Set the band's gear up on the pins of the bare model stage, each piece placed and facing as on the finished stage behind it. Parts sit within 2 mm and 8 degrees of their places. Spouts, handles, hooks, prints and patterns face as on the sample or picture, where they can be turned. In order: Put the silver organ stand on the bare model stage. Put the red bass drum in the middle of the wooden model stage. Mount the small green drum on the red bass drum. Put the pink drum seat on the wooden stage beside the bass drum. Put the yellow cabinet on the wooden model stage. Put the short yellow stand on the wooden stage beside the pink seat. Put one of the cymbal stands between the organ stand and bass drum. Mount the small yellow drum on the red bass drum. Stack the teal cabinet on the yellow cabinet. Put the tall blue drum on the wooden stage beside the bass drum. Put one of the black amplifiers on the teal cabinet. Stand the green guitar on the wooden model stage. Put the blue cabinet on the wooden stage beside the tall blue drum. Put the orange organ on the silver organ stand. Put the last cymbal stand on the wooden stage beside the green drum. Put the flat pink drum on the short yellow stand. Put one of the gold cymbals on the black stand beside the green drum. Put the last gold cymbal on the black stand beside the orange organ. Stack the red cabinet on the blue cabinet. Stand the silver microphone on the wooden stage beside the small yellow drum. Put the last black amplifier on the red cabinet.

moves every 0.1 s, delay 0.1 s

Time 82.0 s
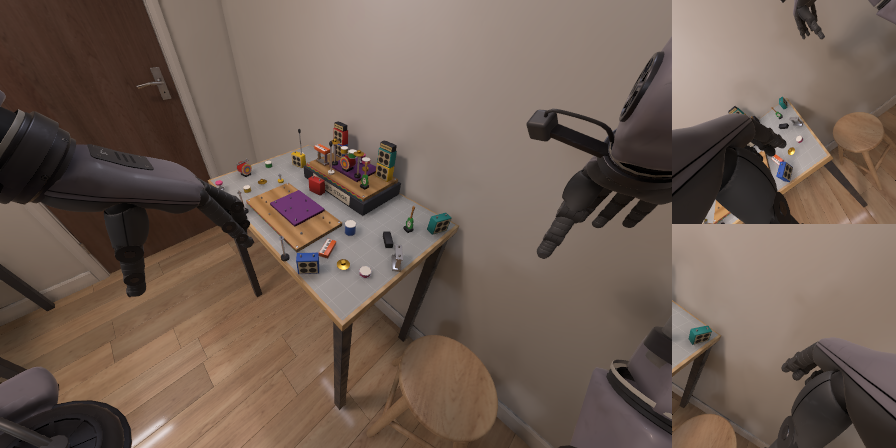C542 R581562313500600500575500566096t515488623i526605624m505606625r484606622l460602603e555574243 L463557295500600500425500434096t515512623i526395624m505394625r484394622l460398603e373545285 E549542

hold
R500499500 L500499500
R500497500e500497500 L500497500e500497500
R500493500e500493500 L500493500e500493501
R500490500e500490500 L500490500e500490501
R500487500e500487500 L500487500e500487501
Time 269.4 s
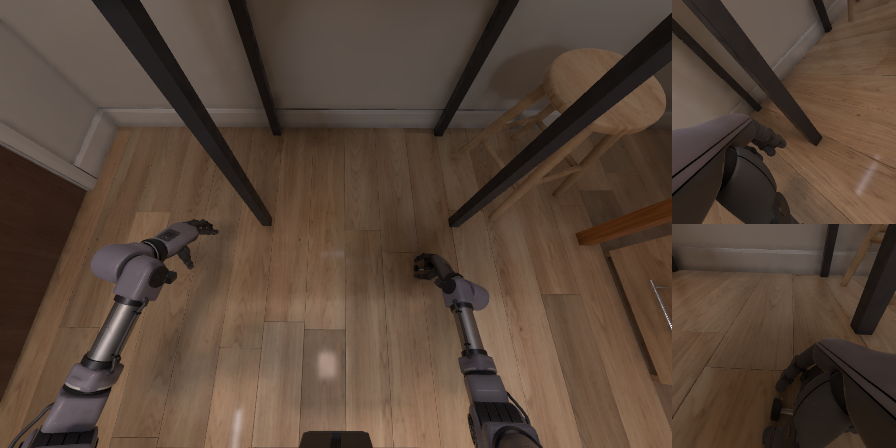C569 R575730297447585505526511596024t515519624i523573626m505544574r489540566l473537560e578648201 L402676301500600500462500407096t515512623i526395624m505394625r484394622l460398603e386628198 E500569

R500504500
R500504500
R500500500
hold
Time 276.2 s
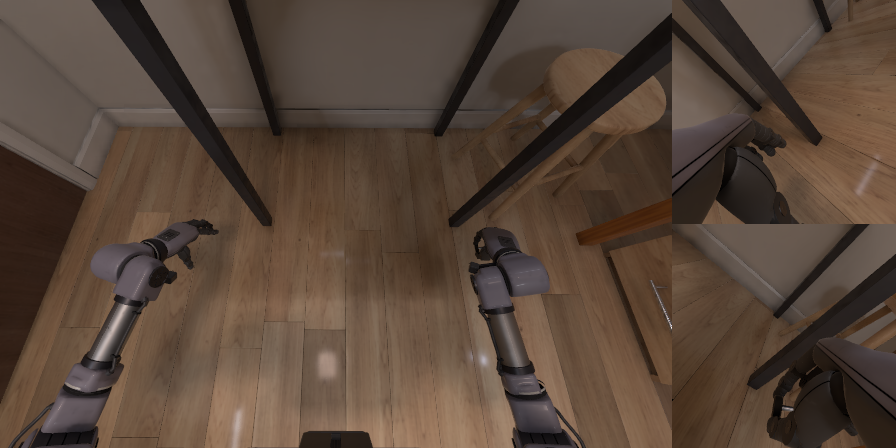C569 R605677301516599505519492598009t515530624i522562625m505545563r488542556l472539551e593642193 L402676301500600500462500407096t515512623i526395624m505394625r484394622l460398603e386628198 E500569

R503501500500498482500
R502502500501498481500
R502502500501498481500
R503502499500498482500
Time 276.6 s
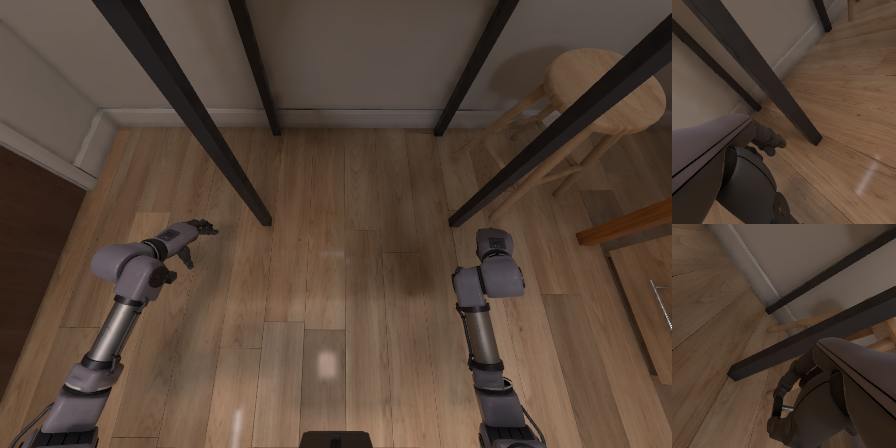C569 R607677301541591506513487598009t515530624i522562625m505545563r488542556l472539551e580647194 L402676301500600500462500407096t515512623i526395624m505394625r484394622l460398603e386628198 E500569

R503501499500498482500
R504501499501498481500
R504502500501498481500
R503503500501498482500
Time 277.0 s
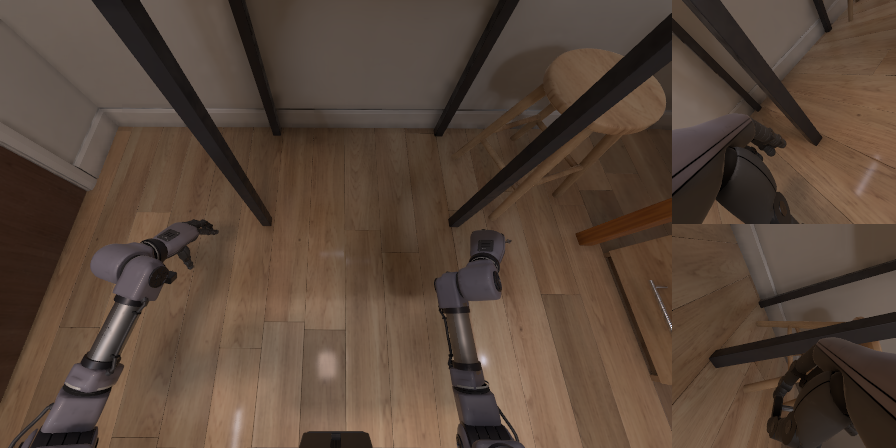C569 R609677300564576508506484599009t515530624i522562625m505545563r488542556l472539551e571648193 L402676301500600500462500407096t515512623i526395624m505394625r484394622l460398603e386628198 E500569

R504503499501498482500
R504502499500498482500
R505502500500498482500
R504502500501498482500
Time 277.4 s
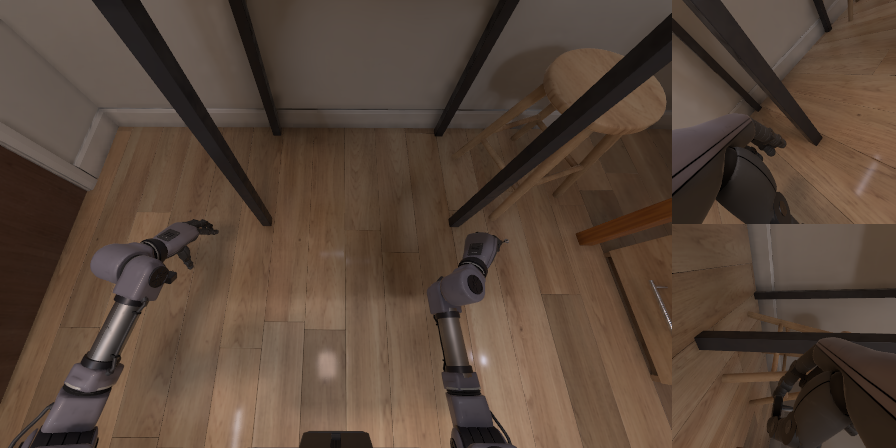C569 R611678300582557510499483599009t515530624i522562625m505545563r488542556l472539551e568649191 L402676301500600500462500407096t515512623i526395624m505394625r484394622l460398603e386628198 E500569

R504502500501498483500
R502502500500498489500
R501500500500499496500
hold
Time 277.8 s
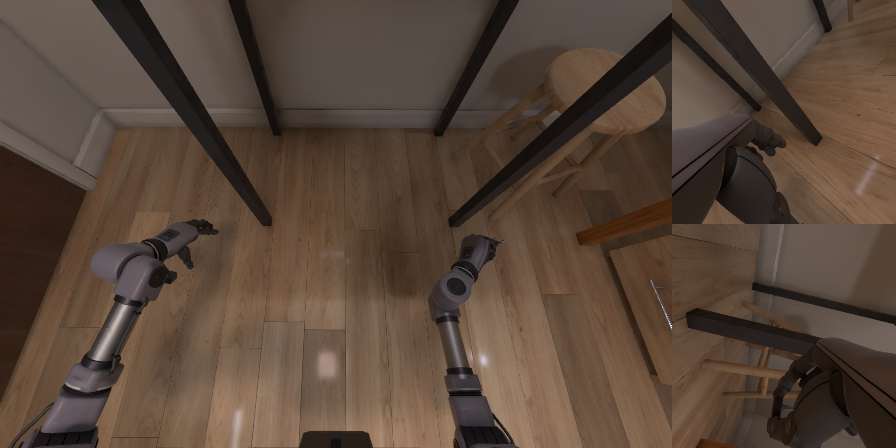C569 R613678300592537513493483598009t515530624i522562625m505545563r488542556l472539551e570648191 L402677301500600500462500407096t515512623i526395624m505394625r484394622l460398603e386628198 E500569

hold
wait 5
R500499500 L500499500
R500497500e499497500 L500497500e500497500
R499494500t501512497r500501499l500501500e499493500 L500494500e500494500
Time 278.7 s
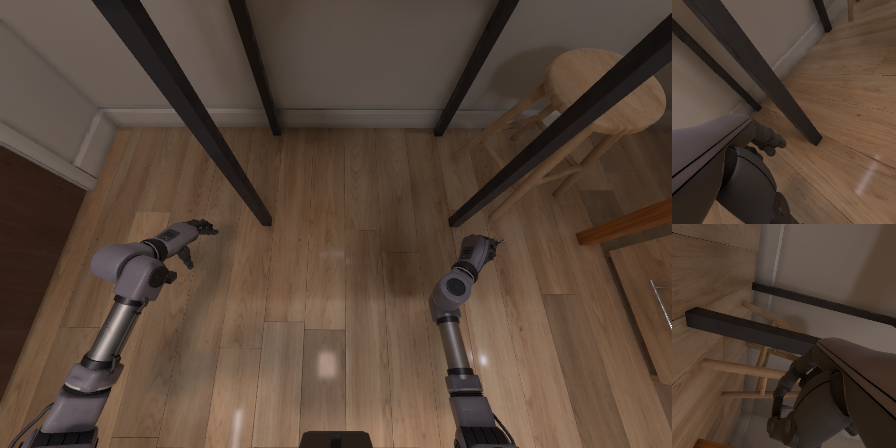C569 R613677300592537513492483598009t515530624i522562625m505545563r488542556l472539551e570648191 L402676301500600500462500407096t515512623i526395624m505394625r484394622l460398603e386628198 E500569

R499490500e499490500 L500490500e501490500
R500487500e500487500 L500487500e501487500
R500484500e500483500 L500484500e500484500
R500481500e500481500 L500482500e501481500
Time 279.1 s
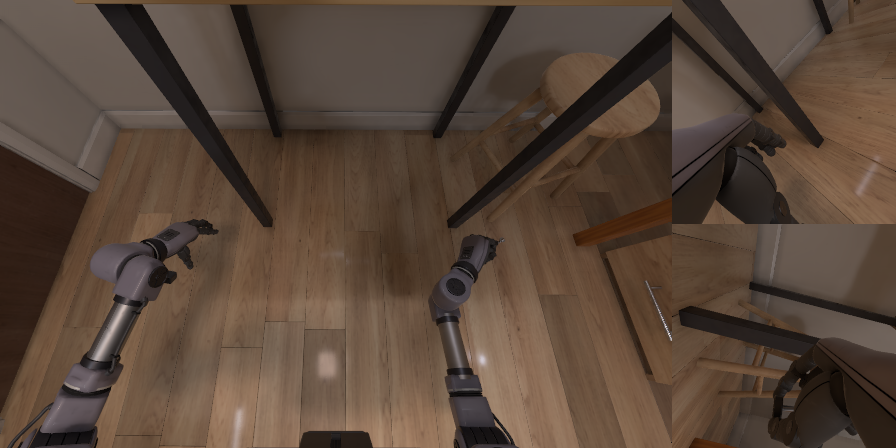C569 R613680301592537514492483598009t513530624i522561625m505545563r488543555l472540551e571651192 L402679301500600500463500407096t515512623i526395624m505394625r484394622l460398603e387630198 E500569

R500478500e500479500 L500478500e499478500
R500476500t504512497e500479500 L500475500e497476500
R500474500e500479499 L500473500e496475500
R500477500e500479500 L500477500e499478500
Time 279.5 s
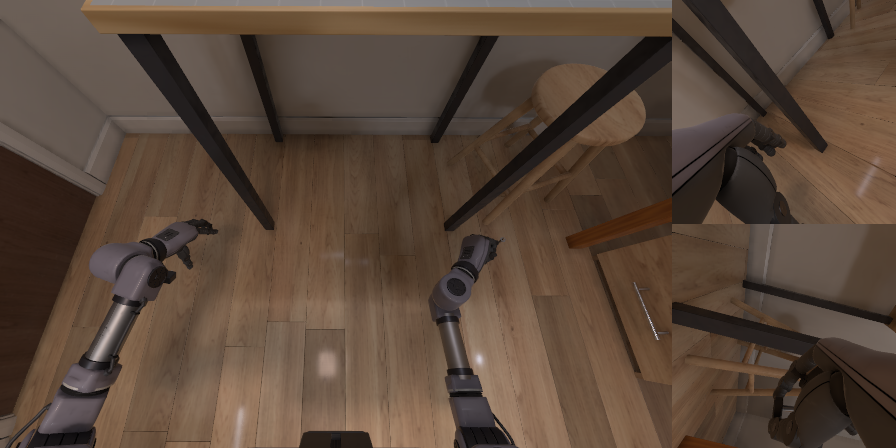C571 R610680296592537514491483598009t514530624i522561625m505545563r488543555l472540551e568651186 L399679295500600500463500407096t515512623i526395624m505394625r484394622l460398603e383630192 E500569

R500478500e500479500 L500479500e500479500
R501479500e500479500 L500480500e500479500
R500480500e500480500 L500480500e500480500
R500480500e500480500 L500479500e500479500
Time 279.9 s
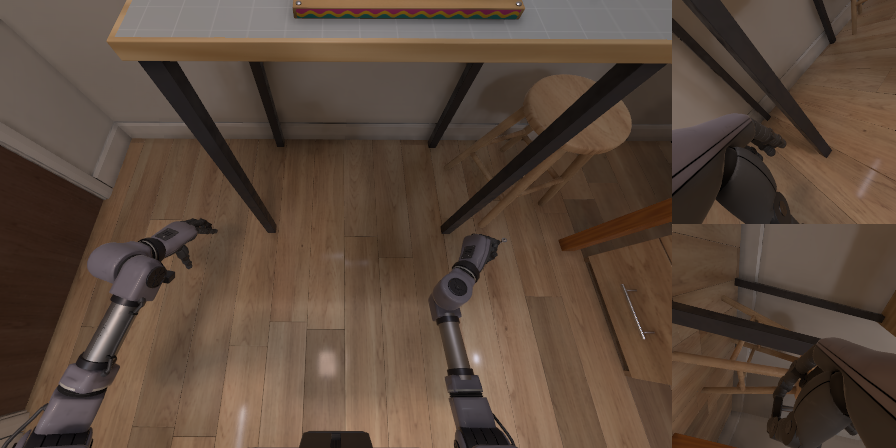C569 R613676300592537513493483598009t515529624i522561625m505545563r488543555l472540551e569649190 L402675302500600500462500408096t515512623i526395624m505394625r484394622l460398603e384627199 E500569

R500480500e500479500 L500480500e501480500
R500479500e500479500 L500479500e501479500
R500478500e500479500 L500478500e500478500
R500479500e500479500 L500479500e500479500
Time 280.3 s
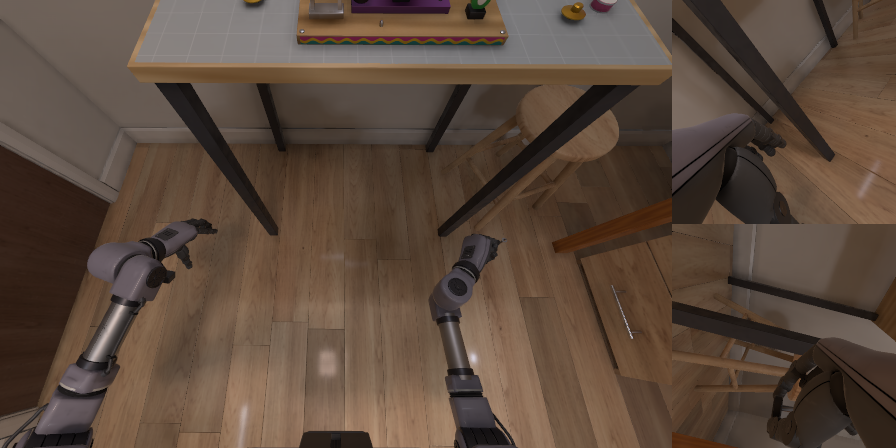C569 R613676303592537514492483598009t515529624i522561625m505545563r488543555l472540551e571648193 L403675302500600500463500407096t515512623i526395624m505394625r484394622l460398603e386627199 E500569

R500480500e500479500 L500480500e501480500
R500481500e500479500 L500481500e501480500
R500478500e500479500 L500479500e500479500
R500478500e500479500 L500478500e500478500
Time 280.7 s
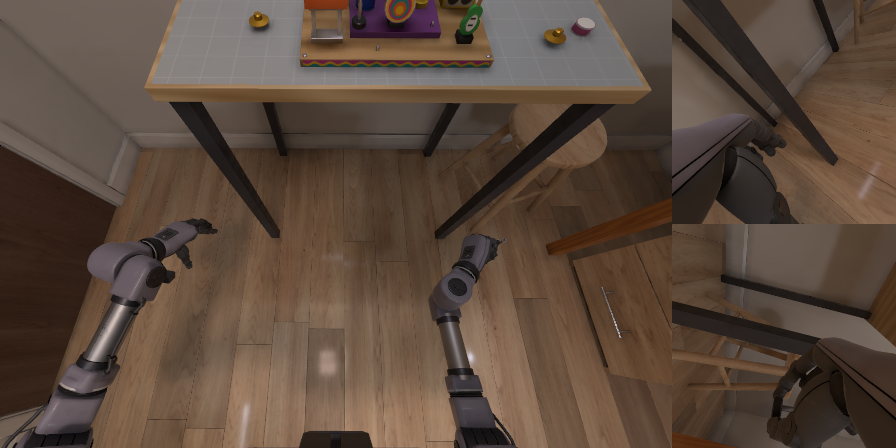C569 R613677301592537513493483598009t515529624i522561625m505545563r488543555l472540551e570649192 L403676303500600500462500408096t515512623i526395624m505394625r484394622l460398603e385627200 E500569

R500480500e500479500 L500479500e500479500
R500480500e500479500 L500480500e501480500
R500478500e500479500 L500479500e500479500
R500479500e500479500 L500479500e500479500
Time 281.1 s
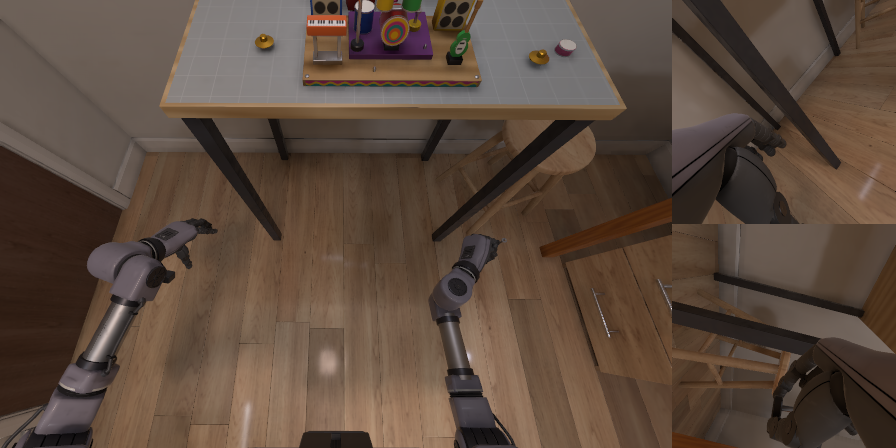C569 R612679300592537513493483598009t515529624i522561625m505545563r488543555l472540551e569651190 L401678301500600500462500407096t515512623i526395624m505394625r484394622l460398603e384629198 E500569

R500480500e500479500 L500479500e500479500
R500479500e500479500 L500478500e500479500
R500478500e500479500 L500479500e500479500
R500479500e500479500 L500480500e500479500
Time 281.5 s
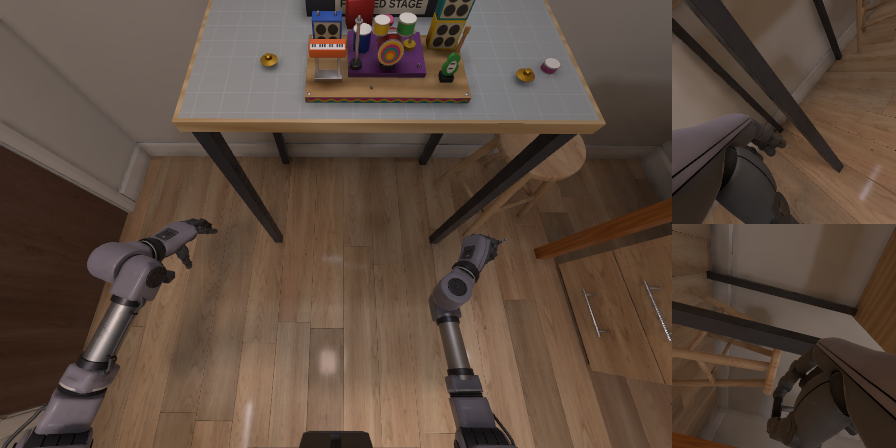C569 R612674301592537513492483598009t515529624i522561625m505545563r488543555l472540551e569647191 L402673302500600500462500407096t515512623i526395624m505394625r484394622l460398603e384625199 E500569

R500481500e500480500 L500481500e501481500
R500480500e500480500 L500479500e500479500
R500480500e500480500 L500480500e500480500
R500479500e500480500 L500479500e500479500
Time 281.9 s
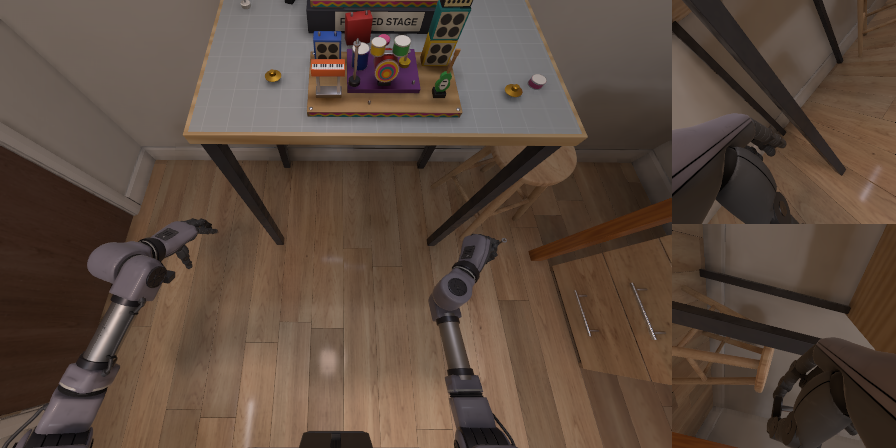C569 R616675298592537514492483598009t515529624i522561625m505545563r488543555l472540551e573647188 L405674298500600500463500407096t515512623i526395624m505394625r484394622l460398603e388625196 E500569

R500479500e500480500 L500480500e500480500
R500479500e500480500 L500479500e500480500
R500479500e500479500 L500479500e500479500
R500479500e500479500 L500479500e500478500
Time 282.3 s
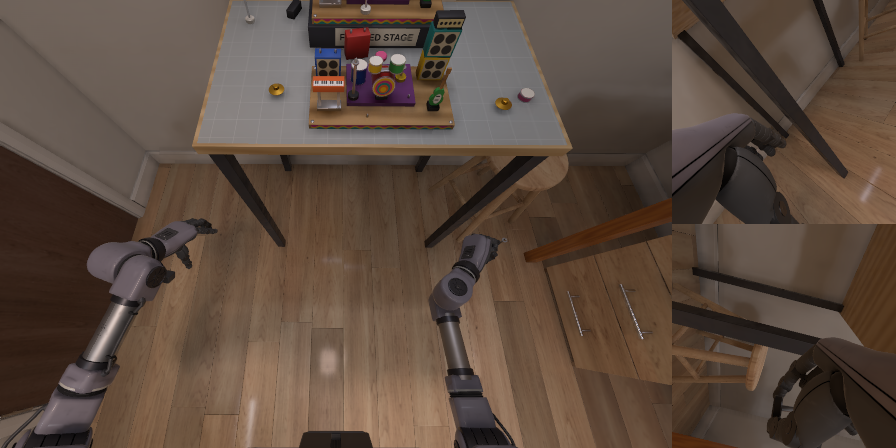C569 R616677301592537513493483598009t515529624i522561625m505545563r488543555l472540551e572650191 L406676303500600500462500408096t515512623i526395624m505394625r484394622l460398603e387628200 E500569

R500480500e500479500 L500480500e501480500
R500481500e500480501 L500481500e501481500
R500480500e500480500 L500480500e500480500
R500479500e500479500 L500479500e500479500
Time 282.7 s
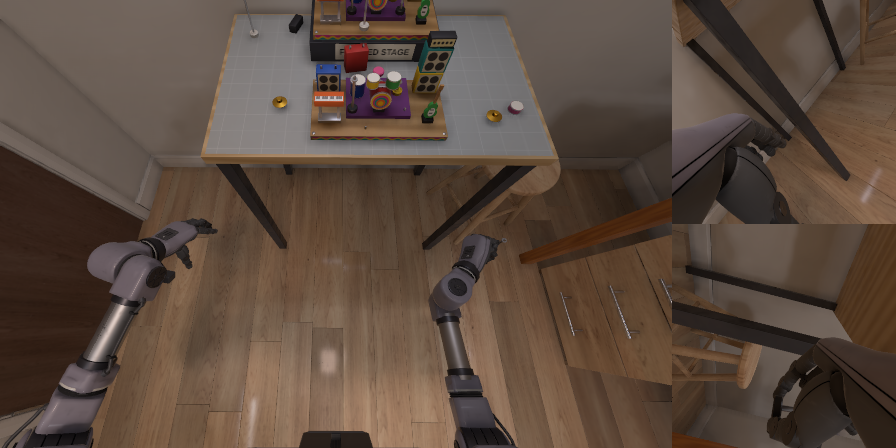C569 R612677302592537514492483598009t515529624i522561625m505545563r488543555l472540551e570649193 L402676302500600500463500407096t515512623i526395624m505394625r484394622l460398603e385628199 E500569

R500479500e500479500 L500479500e500479500
R500480500e500479500 L500480500e501479500
R500482500e500479501 L500482500e502481500
R500485500e500479501 L500485500e505483500
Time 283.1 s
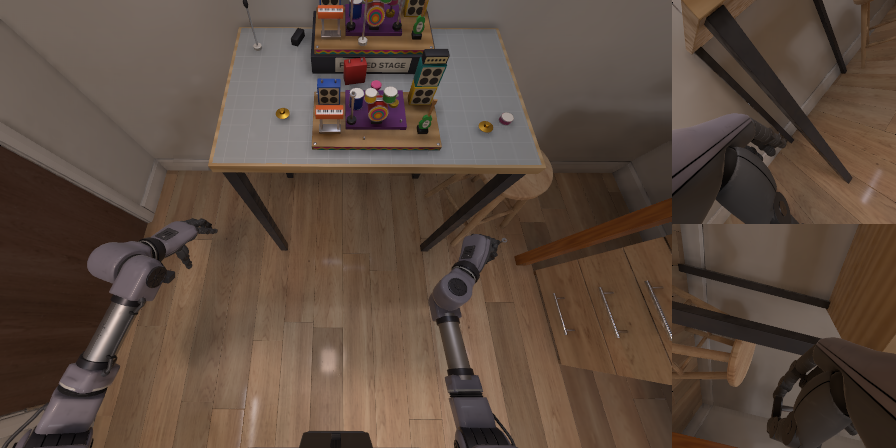C569 R608677300592537515491483598009t515529624i522561625m505545563r488543555l472540551e567649190 L397676298500600500464500407096t515512623i526395624m505394625r484394622l460398603e382628195 E500569

R500488500e500484501 L500488500e503487500
R500491500e500490501 L500491500e501491500
R500495500e500496500 L500495500
hold
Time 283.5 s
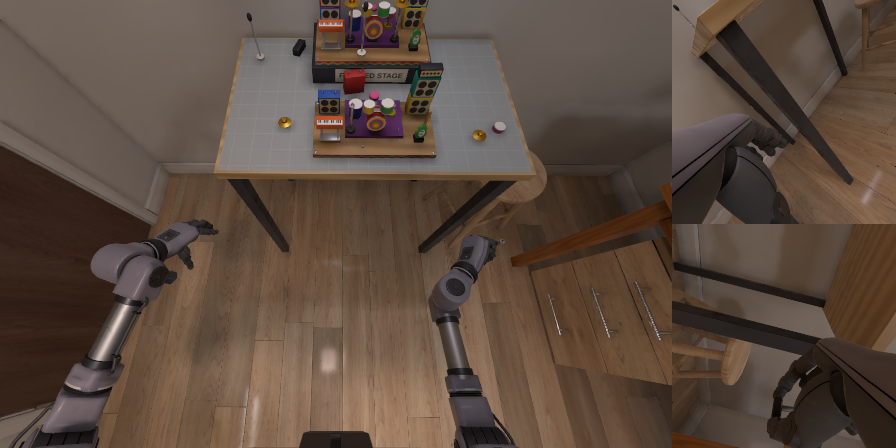C569 R613680300592537513492483598009t515529624i522561625m505545563r488543555l472540551e570651191 L402679301500600500462500407096t515512623i526395624m505394625r484394622l460398603e386630198 E500569

hold
hold
R500498500 L500498500
R500495500e500496500 L500495500e500495500
R500492500e500491500 L500492500e500491500
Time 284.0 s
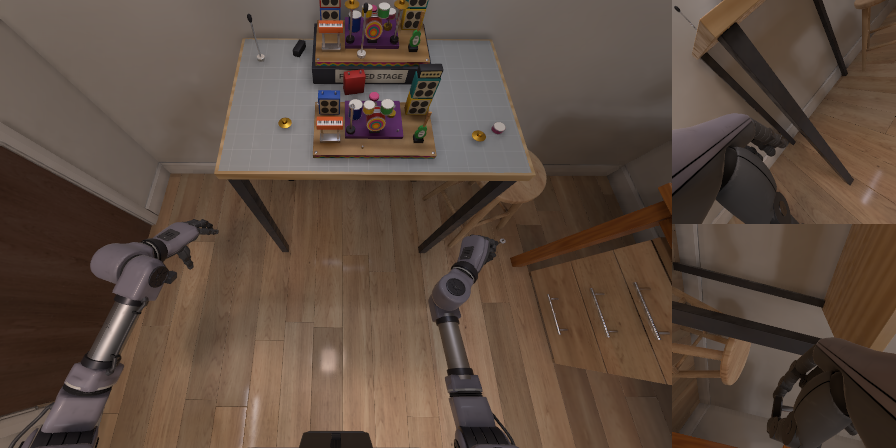C569 R613680300592537513492483598009t515529624i522561625m505545563r488543555l472540551e570651191 L402679301500600500462500407096t515512623i526395624m505394625r484394622l460398603e386630198 E500569

R500488500e500487501 L500488500e501488500
R500485500e500485500 L500485500e500485500
R500481500e500482500 L500482500e500481500
R500478500e500480500 L500479500e499479500
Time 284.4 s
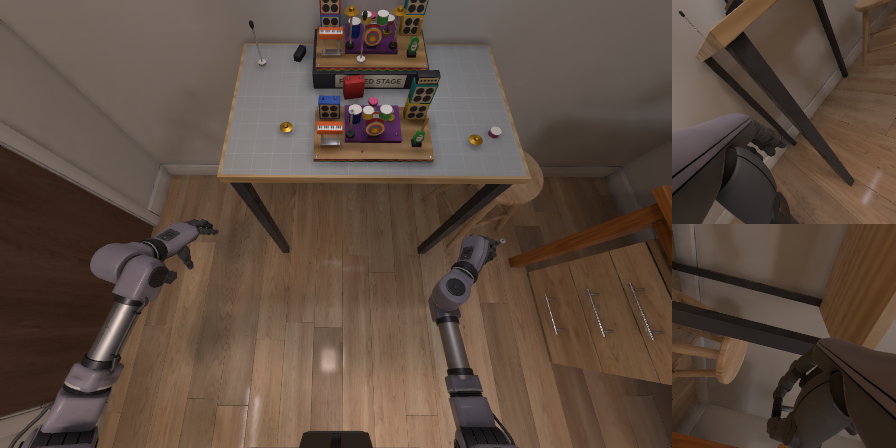C568 R612675307592537515491483598009t515529624i522561625m505545563r488543555l472540551e571646197 L402674305500600500464500407096t515512623i526395624m505394625r484394622l460398603e387626202 E500569

R500475500e500479500 L500475500e497476500
R500475500e500479500 L500474500e496475500
R500476500e500478500 L500475500e497476500
R500479500e500479500 L500479500e500479500
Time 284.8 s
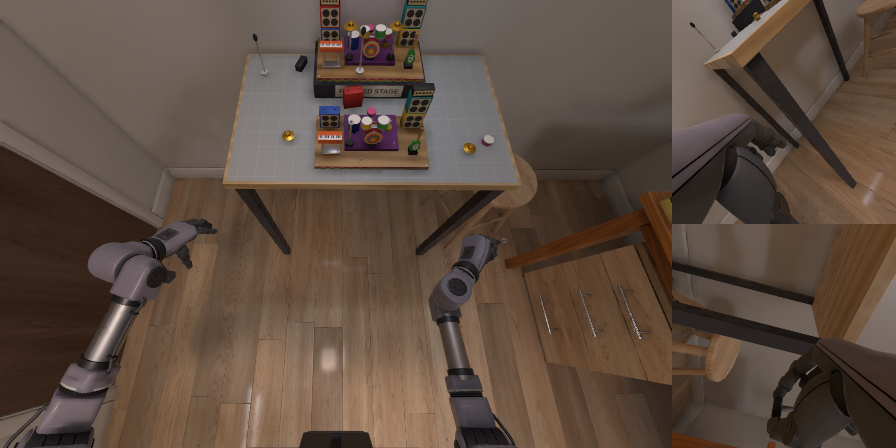C568 R613675303592537514492483598009t515529624i522561625m505545563r488543555l472540551e570647193 L402674304500600500462500407096t515512623i526395624m505394625r484394622l460398603e385626201 E500569

R500480500e500479500 L500480500e501480500
R500478500e500479500 L500478500e500478500
R500479500e500479500 L500479500e500479500
R500479500e500480500 L500479500e500479500
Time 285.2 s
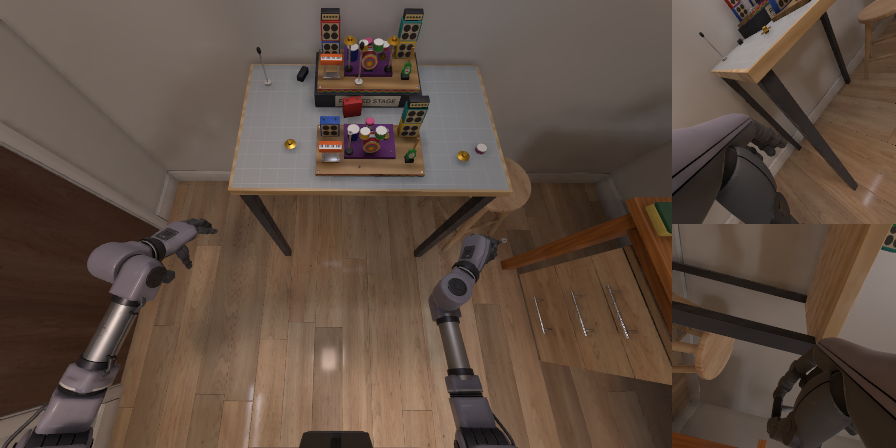C568 R612677303592537514492483598009t515529624i522561625m505545563r488543555l472540551e569649193 L401675303500600500463500407096t515512623i526395624m505394625r484394622l460398603e384627200 E500569

R500479500e500479500 L500480500e500480500
R500479500e500479500 L500479500e500479500
R500479500e500479500 L500479500e500479500
R500480500e500479500 L500480500e501480500
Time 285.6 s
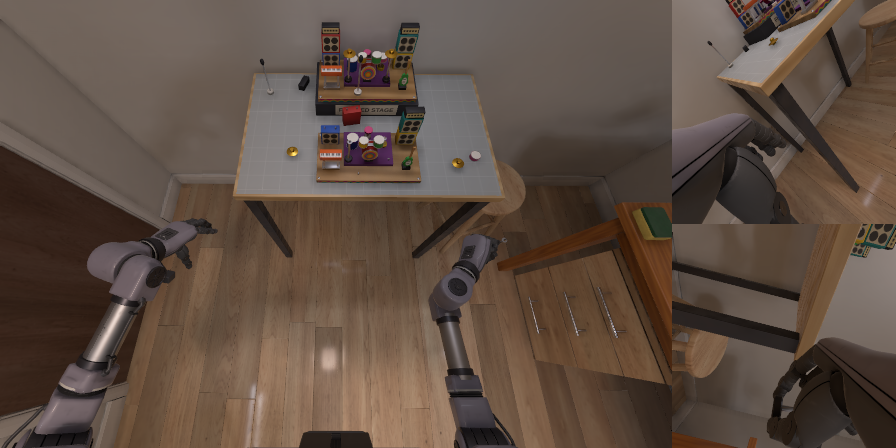C568 R614674302592537513493483598009t515529624i522561625m505545563r488543555l472540551e570647192 L403673304500600500462500408096t515512623i526395624m505394625r484394622l460398603e385625201 E500569

R500479500e500479500 L500479500e500479500
R500479500e500479500 L500479500e500479500
R500479500e500479500 L500479500e500479500
R500480500e500479500 L500480500e501480500
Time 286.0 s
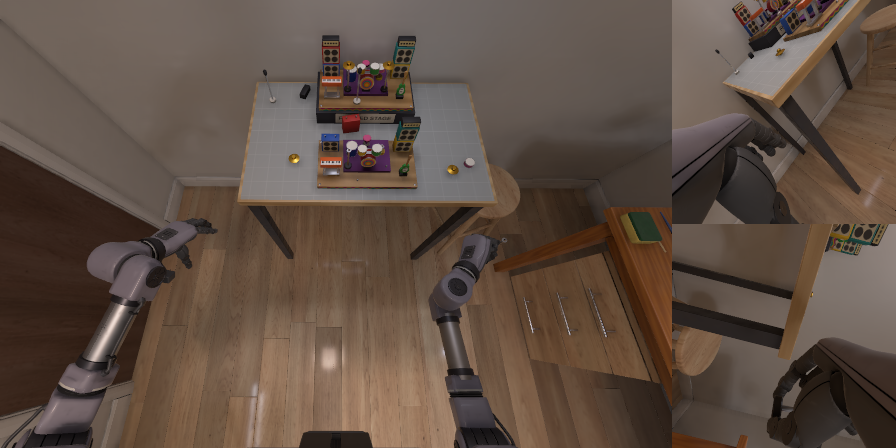C569 R613677301592537514492483598009t515529624i522561625m505545563r488543555l472540551e571650191 L402676300500600500463500407096t515512623i526395624m505394625r484394622l460398603e386628197 E500569

R500478500e500479500 L500478500e500478500
R500478500e500478500 L500478500e500478500
R500479500e500479500 L500478500e500478500
R500479500e500479500 L500479500e500479500
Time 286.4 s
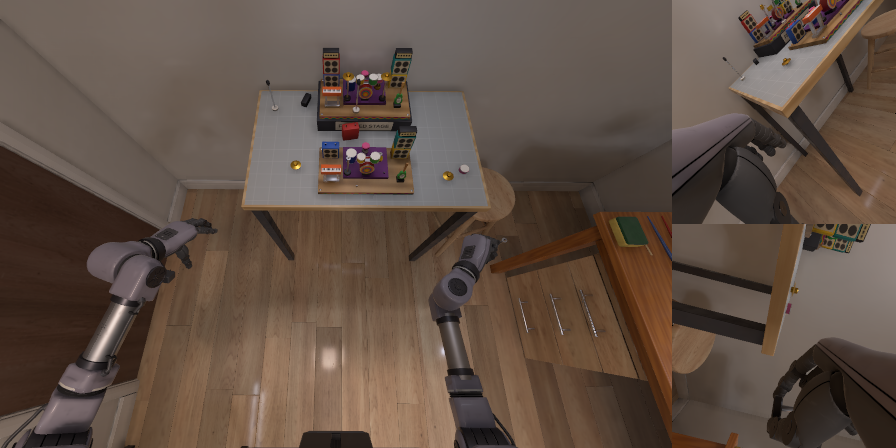C569 R608678297592537514492483598009t515529624i522561625m505545563r488543555l472540551e566650187 L398677297500600500463500407096t515512623i526395624m505394625r484394622l460398603e381629194 E500569

R500478500e500479500 L500478500e499478500
R500479500e500480500 L500480500e500480500
R500480500e500480500 L500481500e501480500
R500480500e500480501 L500481500e501480500
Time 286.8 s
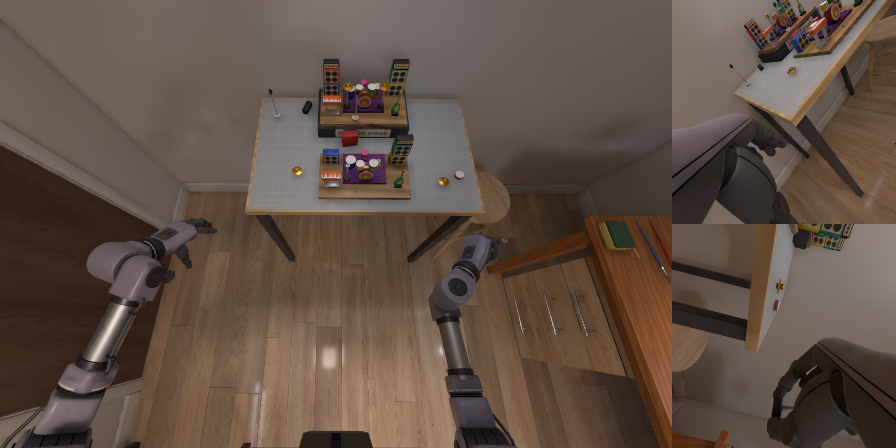C569 R612675299592537514492483598009t515529624i522561625m505545563r488543555l472540551e570648189 L402674299500600500463500407096t515512623i526395624m505394625r484394622l460398603e385626196 E500569

R500479500e500479501 L500478500e500478500
R500479500e500479500 L500478500e500478500
R500480500e500479500 L500479500e501479500
R500479500e500479500 L500480500e501480500
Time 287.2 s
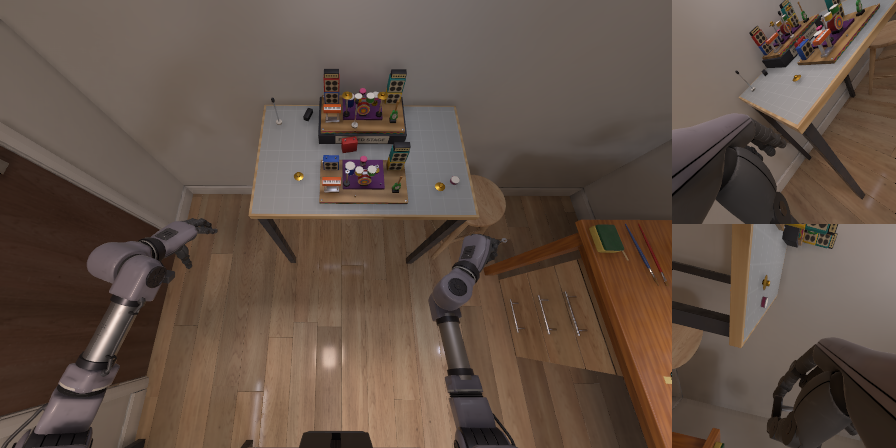C568 R618679299592537514492483598009t515529624i522561625m505545563r488543555l472540551e576651189 L408677300500600500463500407096t515512623i526395624m505394625r484394622l460398603e391629197 E500569

R500478500e500479500 L500479500e500479500
R500479500e500479500 L500479500e500479500
R500480500e500479501 L500479500e500479500
R500479500e500479501 L500479500e500479500
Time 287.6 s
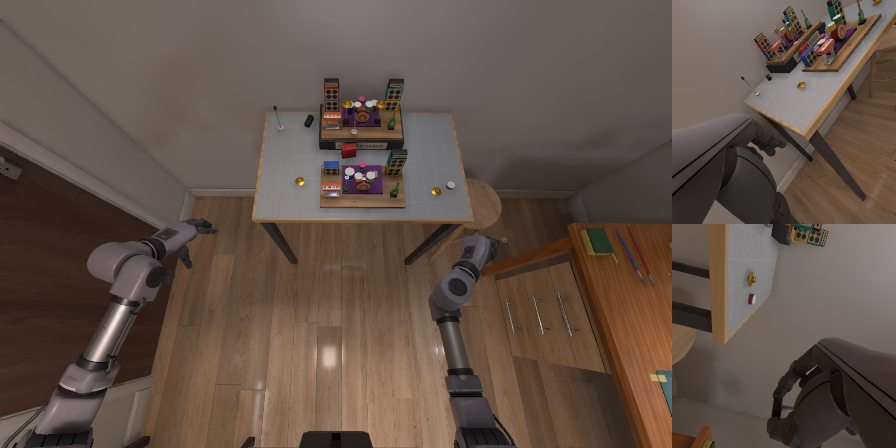C569 R610677300592537515491483598009t515529624i522561625m505545563r488543555l472540551e569649190 L400676299500600500463500407096t515512623i526395624m505394625r484394622l460398603e384627196 E500569

R500479500e500480500 L500480500e500480500
R500480500e500480500 L500481500e501480500
R500483500e500479501 L500483500e503482500
R500487500e500481501 L500487500e505485500
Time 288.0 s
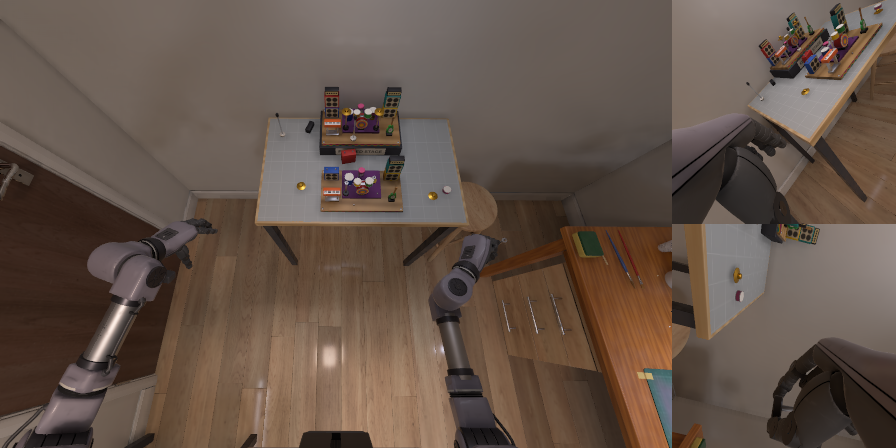C569 R609679302592537514492483598009t515529624i522561625m505545563r488543555l472540551e566651192 L398678302500600500463500407096t515512623i526395624m505394625r484394622l460398603e381630199 E500569

R500491500e500487501 L501491500e503490500
R500494500e500494501 L500494500e500494500
hold
R500499500
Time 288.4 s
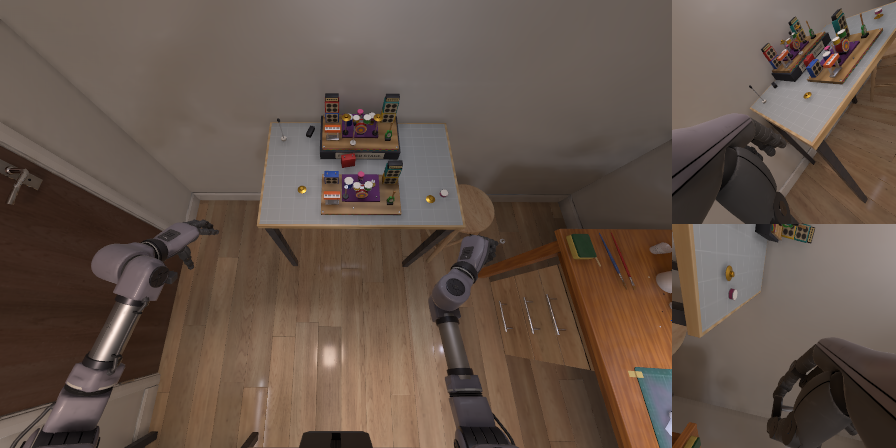C569 R614678301592537514492483598009t515529624i522561625m505545563r488543555l472540551e572649192 L404677302500600500462500407096t515512623i526395624m505394625r484394622l460398603e388629199 E500569

hold
hold
R498496494 L500489500
R496494487 L500479500
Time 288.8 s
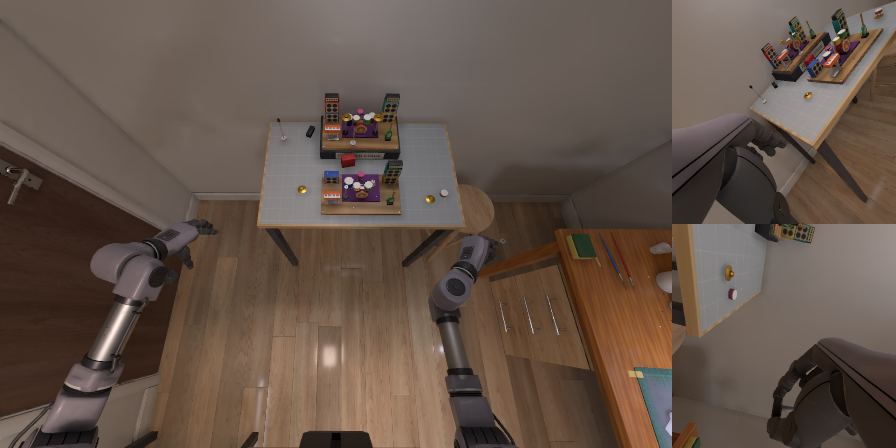C569 R614678301592537514492483598009t515529624i522561625m505545563r488543555l472540551e572649192 L404677302500600500463500407096t515512623i526395624m505394625r484394622l460398603e388629199 E500569

R492504473501501502500 L500477499
R490517462 L500482499
R489528456500501502500 L500489499
R488533457500501503500
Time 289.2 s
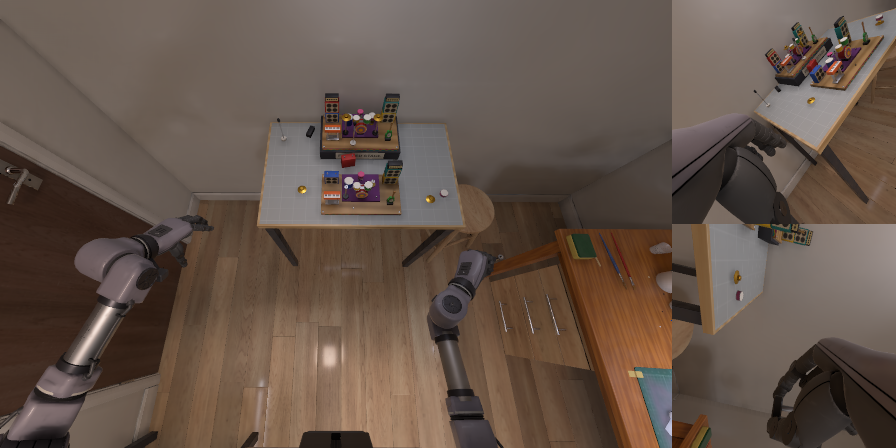C569 R611682289591539513493482598009t515529624i522561625m505545563r488543555l472540551e570647183 L404668302500600500462500407096t515512623i526395624m505394625r484394622l460398603e381622199 E500569

R489534458501501503500 L501499501
R489535457501501502500
R489535457501501502500
R489535458500501503500
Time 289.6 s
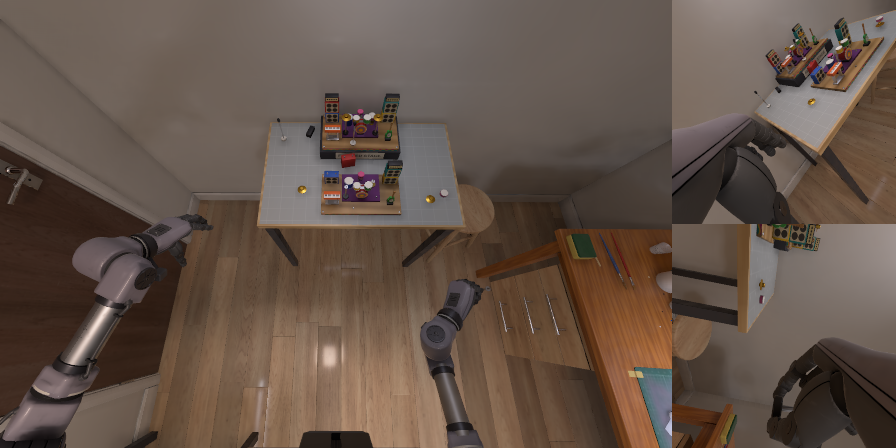C569 R606697270590542512495481598009t515529624i522561625m505545563r488543555l472540551e568643171 L404668302500600500462500407096t515512623i526395624m505394625r484394622l460398603e381621200 E500569

R489535458500502503500
R489535458501502503500
R490530464501501503500
R492524471 L500500500
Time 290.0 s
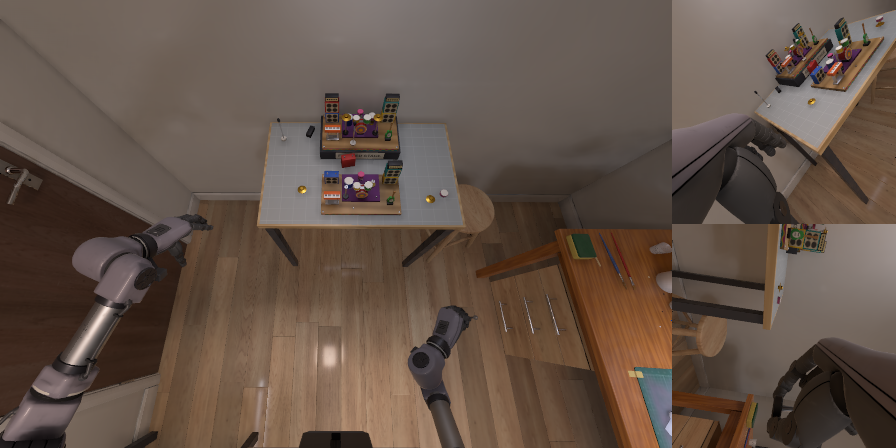C569 R601712252589545511498480598009t515529624i522561625m505545563r488543555l472540551e565640164 L404668302500600500462500407096t515512623i526395624m505394625r484394622l460398603e381621200 E500569

R496514483
hold
hold
hold
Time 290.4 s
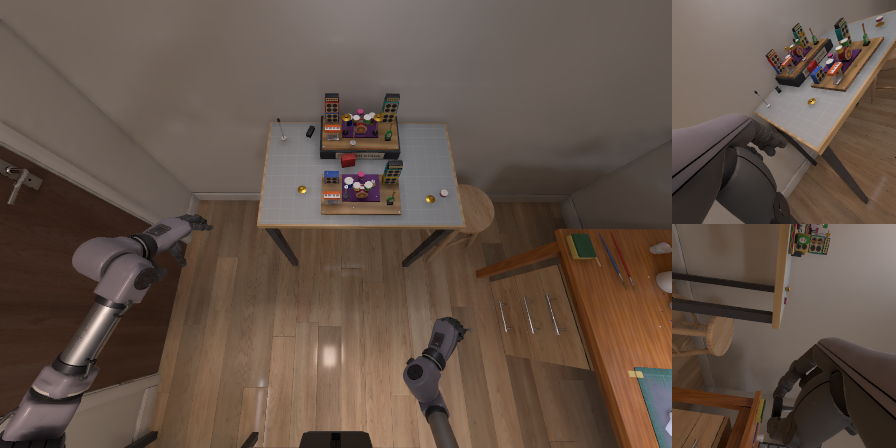C569 R599717246588546511498479598009t515529624i522561625m505545563r488543555l472540551e564639163 L404668302500600500462500407096t515512623i526395624m505394625r484394622l460398603e381621200 E500569

hold
B500497505
B500492513
B501485523
B501479533
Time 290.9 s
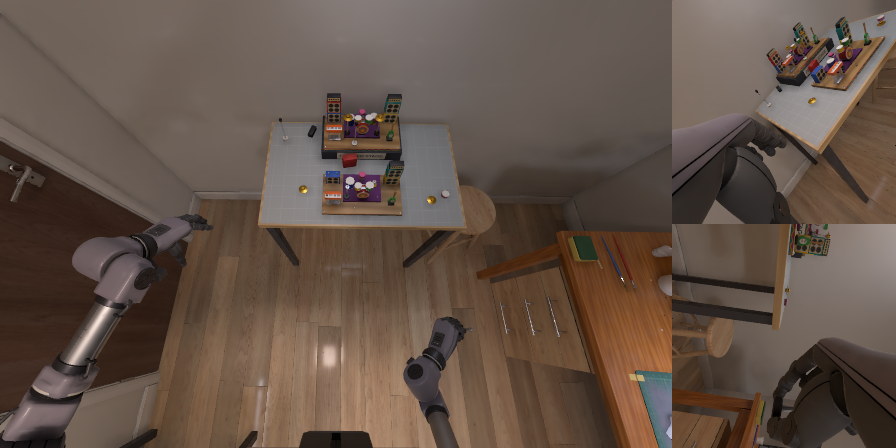C569 R600717247588546511498480598009t515529624i522561625m505545563r488543555l472540551e565639163 L404668301500600500463500407096t515512623i526395624m505394625r484394622l460398603e381621199 E500569

B502474541
R500500500 B503469550
B503464557
B503460563
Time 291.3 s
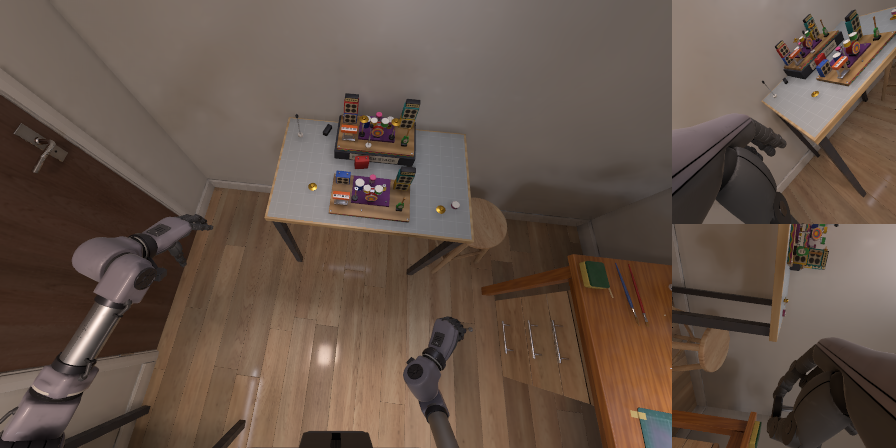C569 R597718249588546513496480598009t515529624i522561625m505545563r488543555l472540551e564640164 L400669299500600500465500406096t515512623i526395624m505394625r484394622l460398603e380622196 E500569

R500500499500500501500 B504457569
B505454574
B505452578
B505450580
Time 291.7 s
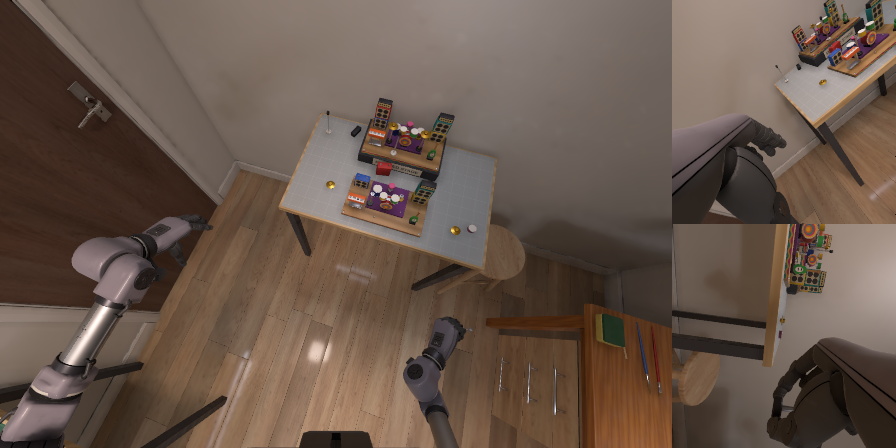C568 R598718251587547514496480598009t515529624i522561625m505545563r488543555l472540551e566640166 L401669300500600500466500406096t515512623i526395624m505394625r484394622l460398603e381622196 E500569

B506449581
B506448582
B506448583
B505450581
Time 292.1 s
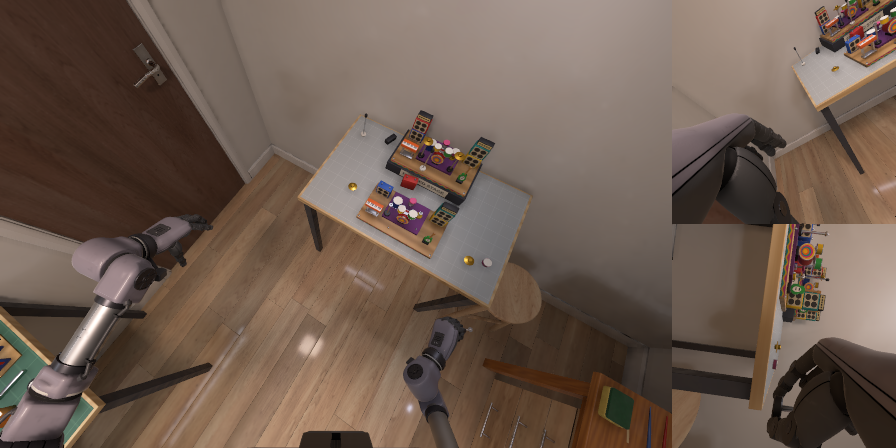C568 R597715252587546514495480598009t515529624i522561625m505545563r488543555l472540551e565637167 L400666301500600500466500406096t515512623i526395624m505394625r484394622l460398603e380619198 E500569

B505452578
B505454574
B504457568
B503462561
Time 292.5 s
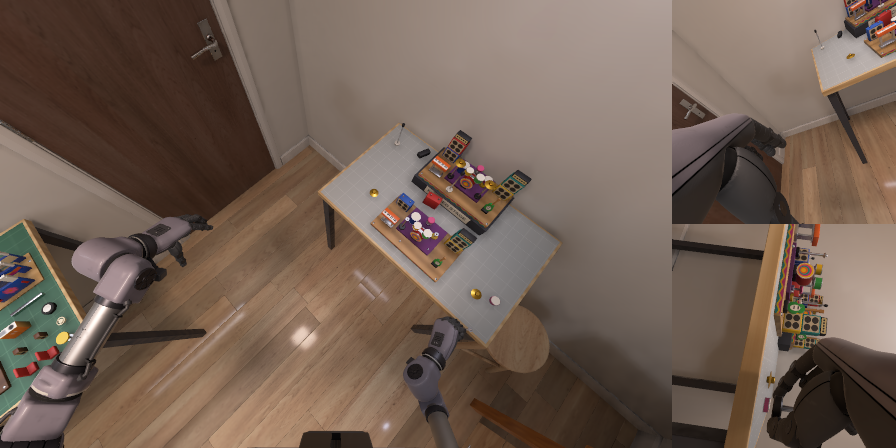C568 R598714248588546513496480598009t515529624i522561625m505545563r488543555l472540551e565637163 L401665298500600500465500406096t515512623i526395624m505394625r484394622l460398603e380618195 E500569

B503466555
B503471547
B502477537
B501482529
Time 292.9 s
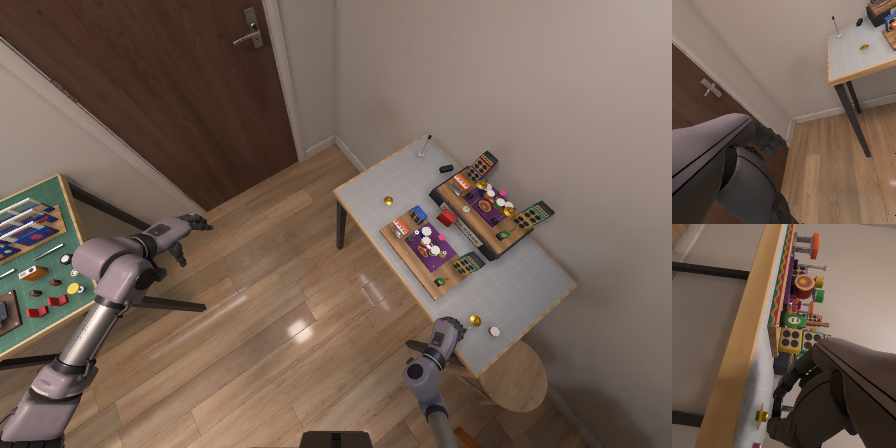C569 R598719246588546511498480598009t515529624i522561625m505545563r488543555l472540551e563641162 L402670301500600500463500407096t515512623i526395624m505394625r484394622l460398603e379623198 E500569

R500500500 B500488519
B500494509
hold
hold
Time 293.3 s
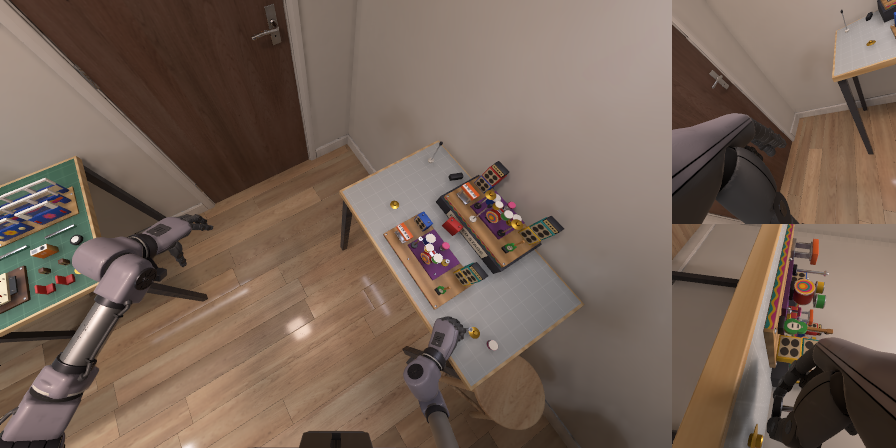C568 R596717245588547510500480598009t515529624i522561625m505545563r488543555l472540551e560639161 L401668302500600500462500408096t515512623i526395624m505394625r484394622l460398603e376621200 E500569

hold
hold
R500505500
R501509500
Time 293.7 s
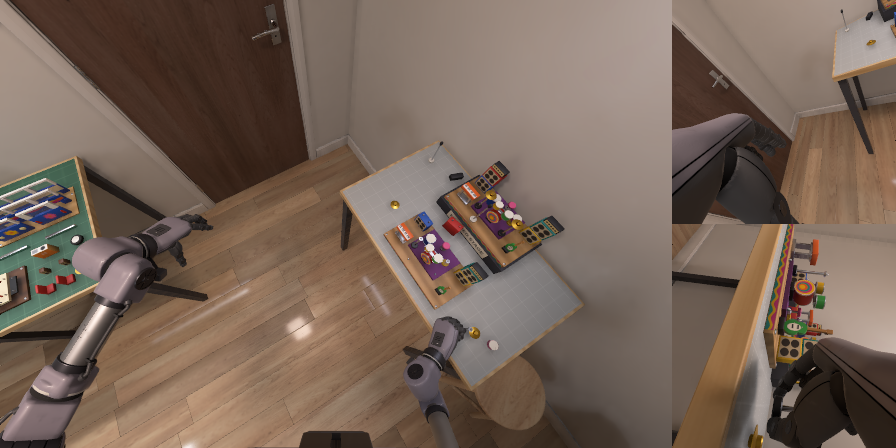C568 R596717245588547510500480598009t515529624i522561625m505545563r488543555l472540551e560639161 L401668302500600500462500408096t515512623i526395624m505394625r484394622l460398603e376621200 E500569

R501507500
hold
hold
hold
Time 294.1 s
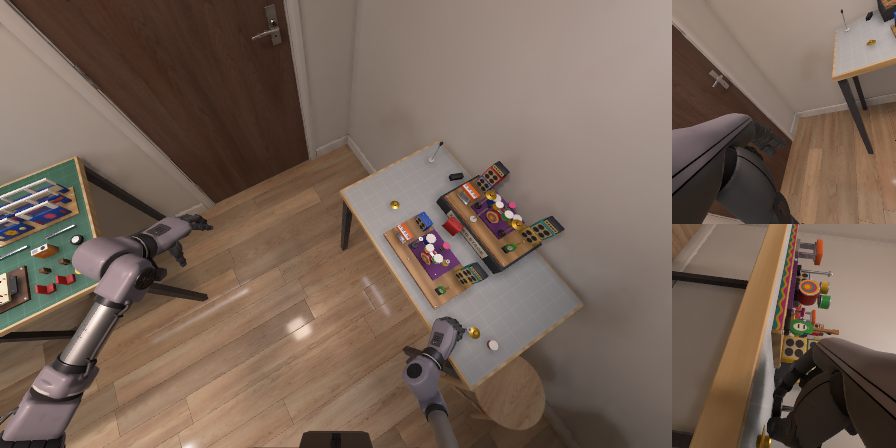C568 R596720245588547510500479598009t515529624i522561625m505545563r488543555l472540551e560640163 L401668302500600500462500408096t515512623i526395624m505394625r484394622l460398603e376621200 E500569

R500502500
R500504500
R500505500
R500505500
R500505500
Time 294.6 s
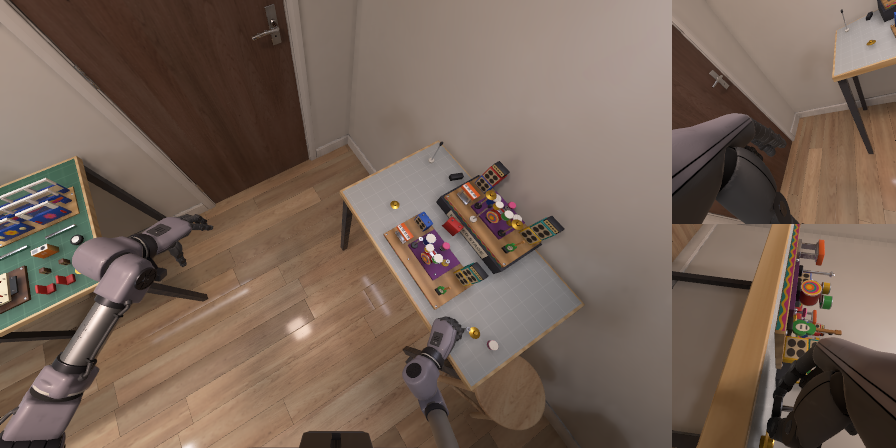C568 R596721245588547510500479598009t515529624i522561625m505545563r488543555l472540551e560641164 L401668302500600500462500408096t515512623i526395624m505394625r484394622l460398603e376621200 E500569

R500504500
R500504500
R500504500
R500500500t505512497i499487495
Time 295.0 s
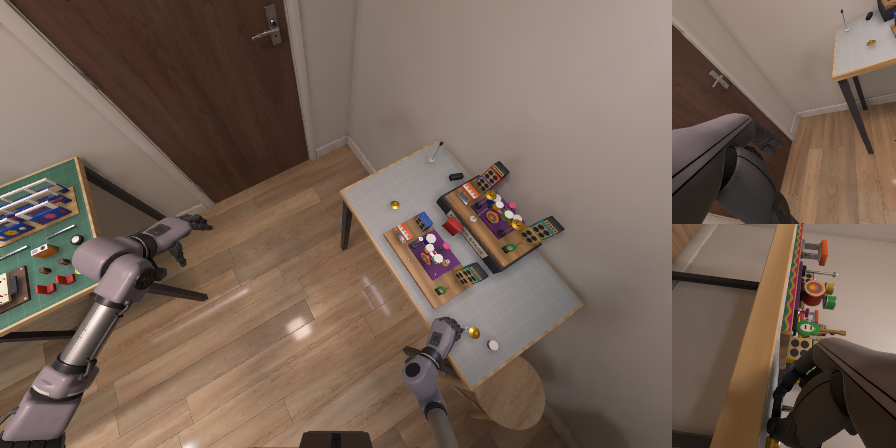C568 R596723245588546510500479598009t514530624i522561625m505545563r488543555l472540551e560642165 L401668302500600500462500408096t515512623i526395624m505394625r484394622l460398603e376621200 E500569

hold
hold
hold
hold
hold
